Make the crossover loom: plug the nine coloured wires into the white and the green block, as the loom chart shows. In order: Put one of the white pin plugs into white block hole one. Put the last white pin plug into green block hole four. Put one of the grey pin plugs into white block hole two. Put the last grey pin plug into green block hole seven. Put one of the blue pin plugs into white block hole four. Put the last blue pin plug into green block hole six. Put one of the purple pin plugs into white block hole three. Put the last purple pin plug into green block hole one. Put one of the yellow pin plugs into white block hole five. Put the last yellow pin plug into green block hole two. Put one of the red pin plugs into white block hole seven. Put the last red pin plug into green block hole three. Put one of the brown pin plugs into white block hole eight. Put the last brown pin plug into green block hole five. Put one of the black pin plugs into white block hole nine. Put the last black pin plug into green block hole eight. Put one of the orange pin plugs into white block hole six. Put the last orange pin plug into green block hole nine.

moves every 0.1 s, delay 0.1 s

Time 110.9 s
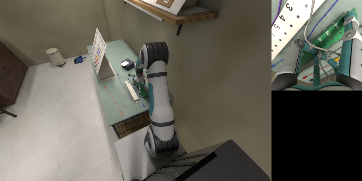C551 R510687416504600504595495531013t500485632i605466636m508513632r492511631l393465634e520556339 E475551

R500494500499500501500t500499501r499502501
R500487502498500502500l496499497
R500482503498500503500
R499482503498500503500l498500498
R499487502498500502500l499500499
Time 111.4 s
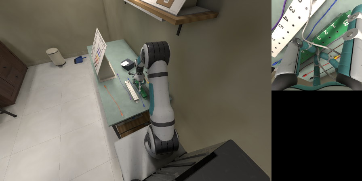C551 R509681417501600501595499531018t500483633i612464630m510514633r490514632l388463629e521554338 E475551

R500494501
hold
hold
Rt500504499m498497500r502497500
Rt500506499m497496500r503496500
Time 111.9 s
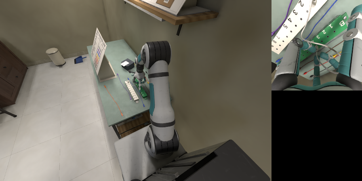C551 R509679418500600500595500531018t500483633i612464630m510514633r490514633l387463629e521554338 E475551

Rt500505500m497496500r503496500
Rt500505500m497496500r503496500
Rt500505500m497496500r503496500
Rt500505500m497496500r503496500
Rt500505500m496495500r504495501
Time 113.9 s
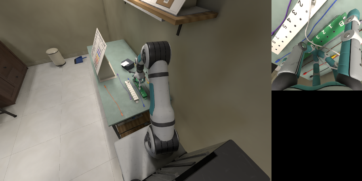C551 R509680419500600500595500531000t500494634i604466637m505503636r495505635l401468640e521555339 E475551

R500512498
R500511498
Rt500515487
Ri504499497m489488487r512488488l501500501
Rt500516486r512487487
Ri503499498m488487486l502500501
Rt500517485r513486486
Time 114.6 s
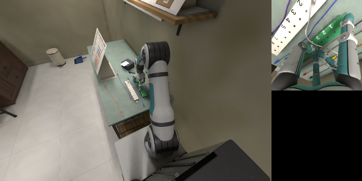C551 R509680419500600501595500531000t500494633i600467640m505504635r494504635l404469642e521555340 E475551

Rm487486485
R500509498t500513489i502499498m490490489r511489490l499500499
R500507498t500495503i504499497m501505502r499505502l492497495
R500504498t500477510i505499496m513521509r485525510l485495489
R501501498t500465513i511496490m518527511r480531512l485495489
R501499498t500461513i509497492m520530509r481529509l489497492
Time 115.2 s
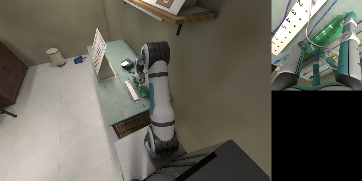C551 R509681418500600500595500531021t500483638i604466637m511515641r487516641l395466635e521555339 E475551

R501495499t500480504i508497493m512517504r490515503
R501494499t500494501r496506501
R501496499m501502500r499501500
R500496499t500499500
R500496499t500499500
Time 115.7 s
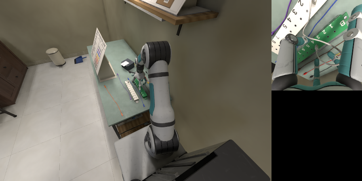C551 R509679418500600500595500531073t500456646i613463629m526536647r474536647l388464630e521554338 E475551

R500496499
R501496500
R501496500
R501496499
R501495498499500500500
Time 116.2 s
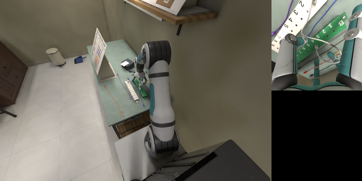C551 R509677418500600500595500531073t500455646i613463629m526536647r474536647l388464631e521554337 E475551

R501493496497500499500
R502491494494500498500
R503489492491500497500
R503488491489500496500
R503488490488500496500
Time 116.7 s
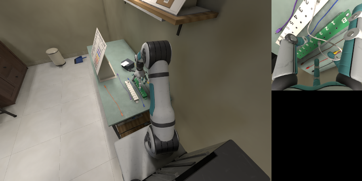C551 R510673415504599489595500531073t500455646i613463629m526536647r474536647l389464631e521555338 E475551

R503487490488500497500
R503485492490500497500
R503481494493500497500
R502476496
R501472498499500500500
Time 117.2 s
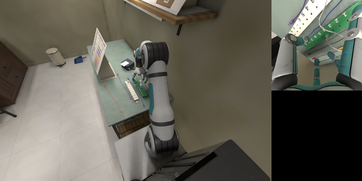C551 R512664410509596472595500531073t500455646i613463629m526536647r474536647l389464631e520555338 E475551

R501471499
R500473500
R500478500
R501485499
R501493499
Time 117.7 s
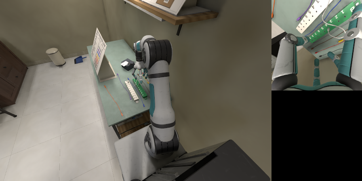C551 R512650410509596472595500531073t500455646i613463629m526536647r474536647l389464631e521551335 E475551

hold
hold
R508502488502500500500t500501500m499498498r501498499
R517505475505501501500t500505495m497495493r503495494
R525506462507501501500t500508491m495493490r505493490
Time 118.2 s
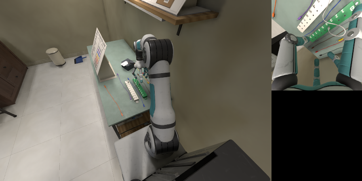C551 R514651407509596474595500531071t500456646i613463629m525535646r474535646l389464631e523547329 E475551

R531509453509501501500t500510489m494492489r506492488
R533511449510502501500t500510491m494492492r506492491
R534511448510502501500t500510495m494492496r506492496
R534512448509502501500m494492499r506492499
R533516450509502501500m497495499r503496499
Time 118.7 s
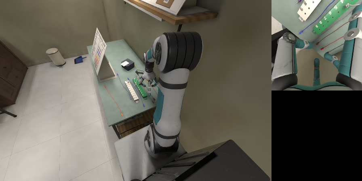C551 R531657381506599491596497528039t500472633i613463629m516522633r484522633l389464631e530533302 E475551

R526523460507502501500t500503500m497496500r503496500
R518530472505501500500t500505500
R510537485t500504499m499499499r501499499
R504539494t500507497i498501502m497496497r503496497l501500501
R501533499500500500500t500500499i500501500m500499500r500499500l499499499
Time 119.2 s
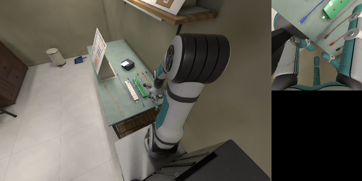C551 R542673366505600501597495525027t500478632i613463629m512517632r487518632l389464631e532533302 E475551

R501523500t500502499i499500501m498498499r502498499l500500499
R501511499t500499501i501499499m501501501r499501501l498499498
R500503499
Rt500499501
hold
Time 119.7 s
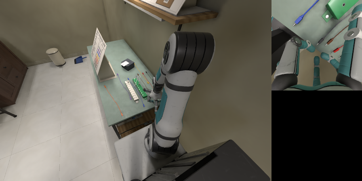C551 R542682366505600501597495525025t500480632i613463629m512516632r488517632l387463629e533535308 E475551

hold
R503504509501500498500
R506510519501499496500
R507514525501499496500
R507514525502499496500
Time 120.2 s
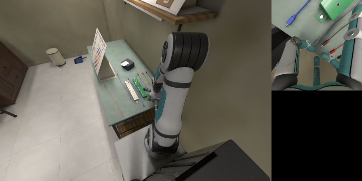C551 R544686373509600502596490526025t500479632i613463629m512517632r487517632l387463629e533538316 E475551

R506513519502499496500
R504511511501499497500
R502510505
R502510502
R506506502
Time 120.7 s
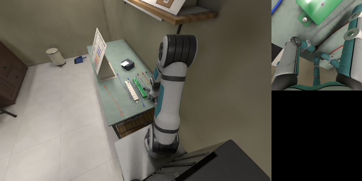C551 R546692379513599504595486527025t500479632i613463629m512517632r487517632l387463629e534543324 E475551

R511501503
R512498504
R510496503
R505487500
R500479496
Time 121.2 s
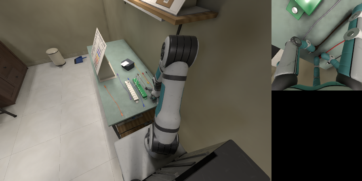C551 R550691381513599504595486527025t500479632i613463629m512517632r487517632l387463629e535543323 E475551

R493481486500501502500
R488486477499502504500
R487489473498502504500
R487490473499501504500
R489492477499501503500
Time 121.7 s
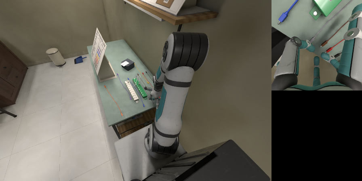C551 R544683370508600503597492525025t500479632i613463629m512517632r487517632l387463629e534536311 E475551

R492494482499501503500
R496497490
R499499497
hold
hold
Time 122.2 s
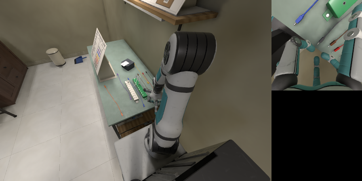C551 R542681365505600502597495524025t500479632i613463629m512517632r487517632l387463629e533535307 E475551

hold
R498510508500501500500t500501500m499499500r501499500
R496520516t500500501m500501500r500501500
R496525516500501500500t500502499i499501501m499499499r501499499l502501502
R497524511t500501500i500501500m499499500r501499500l500501500
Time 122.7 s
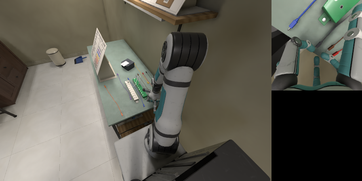C551 R541689370505600501597495523025t500480632i612463630m512516632r488517632l387463629e533539317 E475551

R499519505m500500501r500500501
R500512501t500502499i498500502m499499499r501499499l501500501
R500505499t500503499i494501505m499498499r501498499l506501505
hold
Ri494502505l506502505
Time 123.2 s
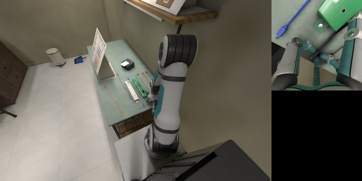C551 R540695372505600502597494522019t500483631i608465633m510514631r489515631l392465633e533542323 E475551

Ri494502504l506502504
Ri494502505m499500501r501499500l505502504
Rt500501500i494502505l505502504
Ri494502505l505502503
Ri497501502m499499500l503501502
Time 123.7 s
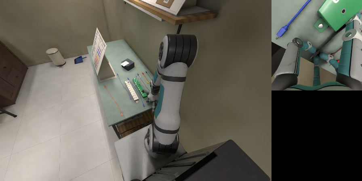C551 R540695372505600503597494522017t500484631i606466635m510513631r490514631l400467639e533542323 E475551

Rt500501500i498500501r501499500l502501501
Ri498500502l501500501
Rt500501500i495501504
Rt500501500i494502504
Ri496501503
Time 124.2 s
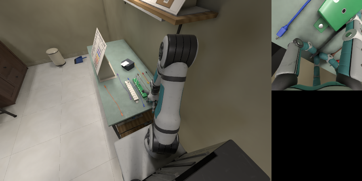C551 R540695372505600503597495522014t500485631i607466635m509512631r491513631l402468641e533542323 E475551

Rr501499500l499500499
Rt500501500i494502504m500499500
Ri495501504l500500499
Ri494501504l501500500
Rr500499500
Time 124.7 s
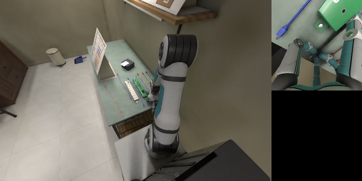C551 R540695372505600503597495522012t500486631i607466635m509511631r492512631l402468640e533542323 E475551

Rt500501500i496501503
Ri494502504m499500501
Rt500502499m499499500r501499499
Rt500503498m498498499r502497498l503501502
R501499499l505502503
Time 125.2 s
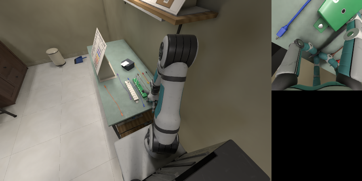C551 R540695372505600503597495522010t500488631i606466635m508511631r492511631l403468641e533542323 E475551

Rt500503498m498497498l505502503
R501499498i494502504l505502503
Ri494502504
Ri494502504l503501501
Ri494502504m499498499
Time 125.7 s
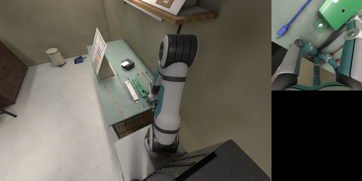C551 R540694372505600503597495522008t500488630i604466636m507510631r492510631l410471645e533542322 E475551

hold
Ri494502504
hold
hold
Ri493502504
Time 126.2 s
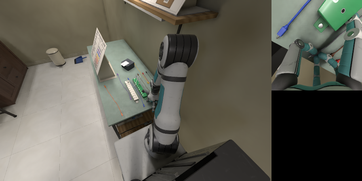C551 R540694372505600503597495522008t500488630i604467636m507510631r492510631l411471645e533542322 E475551

hold
Rm499497498
hold
R501498499t500503499
R501487499
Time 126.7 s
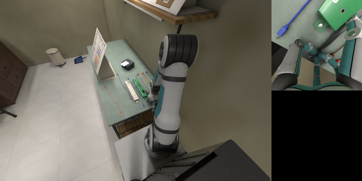C551 R540694372505600503597495522008t500488631i602467637m507510631r492510631l411471645e533542322 E475551

R501473498
R504460497499496500500t500503498i496501503m498497498r502497499
R509452495499491501500i496501503
R513448493499488501500i496501503
R515447492499485501500i494502503
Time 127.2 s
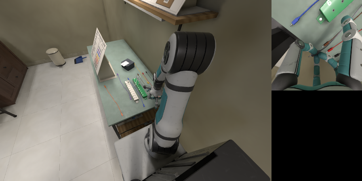C551 R544672370504600502594496534008t500489631i594469642m507510631r493510632l411471645e533533302 E475551

R515447492499484501500
R516447492499484501500
R516447492499484501500
R515448493499484501500
R512447493498481500500
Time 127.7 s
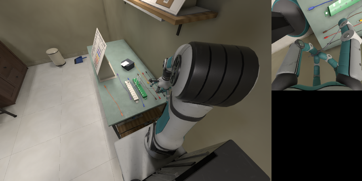C551 R552643366501600502579498561008t500489631i590471644m507510631r493510632l411471645e530529279 E475551

R507449494498478500500
R494459497499476501500
R483470499499475500500
R480483501499479500500
R482492502499484500500
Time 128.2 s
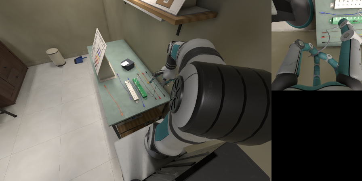C551 R547623364500600501546499589008t500489631i590471644m507510631r493510632l411471645e528530268 E475551

R483496502499486500500
R481496502500486500500
R474494502500484501500
R468490502500481501500t500504498i499500501m499497499r501496498
R466487502500480500500
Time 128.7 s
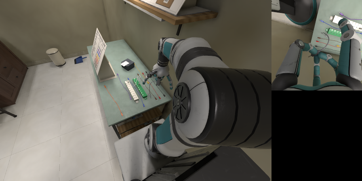C551 R534619365500600500517500599008t500489631i590471645m507510631r493510632l411471645e529530267 E475551

R466485502500481500500
R467483501500483501500
R468481500500485501500m498496498r502496497
R469481500500486501500
R468483501500486501500
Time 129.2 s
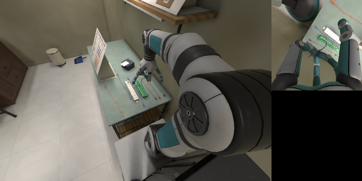C551 R515610365501600501484499599007t500489632i589471645m507509632r493510632l411471645e532530266 E475551

R468486501499488501500
R468488500499489500500
R470491501500491500500
R472494501500493501500
R473497501500494501500
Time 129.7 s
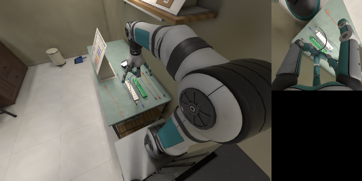C551 R497604366501600500465500594007t500489632i589471645m507509632r493510632l411471645e532530271 E475551

R472498501500494501500
R472499500500494501500
R473500501500495501500
R473501501500496501500
R473501501500496501500
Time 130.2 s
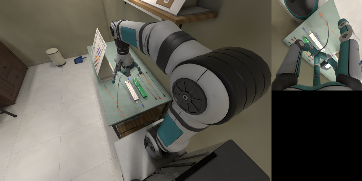C551 R481604366500600500456500590007t500489632i589471645m507509632r493510632l411471645e530529277 E475551

R473501500500495500500
R472501501500495500500
R473502501500496501500
R474502501500496501500
R476505501500496501500
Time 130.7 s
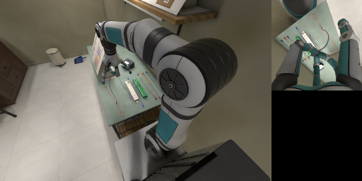C551 R466605367501600500448500586007t500489632i589471645m507509632r493510632l411471645e525530285 E475551

R479511501500496501500
R487516501500497500500
R495518502
R502517502500499501500
R505516501
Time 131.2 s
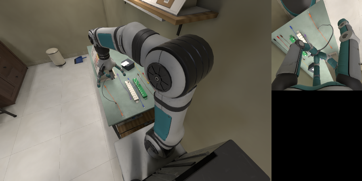C551 R459614368501600500444500583007t500489632i589471645m507509632r493510632l411471645e521531289 E475551

R507517500t500505496m498496497
R507520501
R510525503
R513529503
R516533504
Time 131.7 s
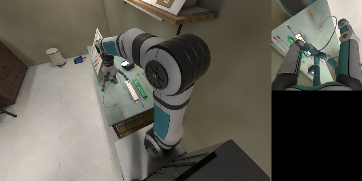C551 R463627369500600500444500583007t500489632i589471645m507509632r493510632l411471645e520531291 E475551

R518535504
R519536504
R520536504
R519536504
R519537505500500502500
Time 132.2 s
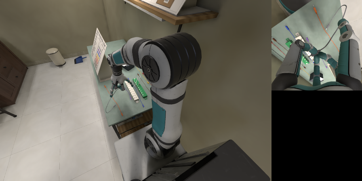C551 R473648371500600500444500583007t500489632i589471645m507509632r493510632l411471645e518533297 E475551

R520539505498500503500
R519539505498500504500
R515532504498500504500
R512523503498500504500
R510520503497500505500
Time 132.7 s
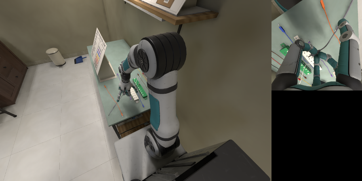C551 R481667374493600495444500583007t500489632i589471645m507509632r493510632l411471645e516536308 E475551

R510522503497500505500r501495497
R510530503497500505500
R510536503497500505500
R507531502
R503522500500500501500
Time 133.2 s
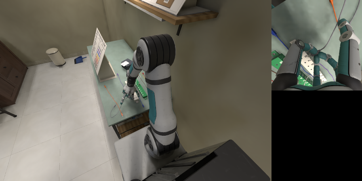C551 R485684376485598489444500583007t500489632i589471645m507509632r492510632l411471645e515543321 E475551

R501510499
R501502499
hold
hold
hold
